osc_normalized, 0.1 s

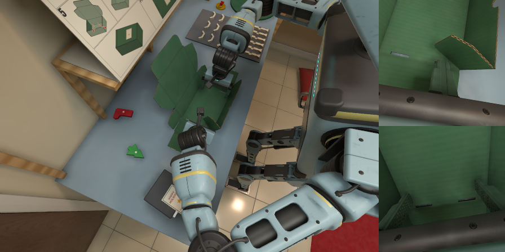R 419 -86 15, 0 0 -100, 100 -1 0, 108. L 398 119 30, -6 -63 -77, -100 6 3, 0. Base. Camera 369 444 726, 12 -40 -91, -93 -38 5

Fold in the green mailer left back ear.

[0.000, 0.000, 0.000, 0.000, 0.000, 0.000, -0.97, 0.112, 0.083, 0.054, 0.029, -0.079, 0.008, 1.00, 0.000, 0.000, 0.000]
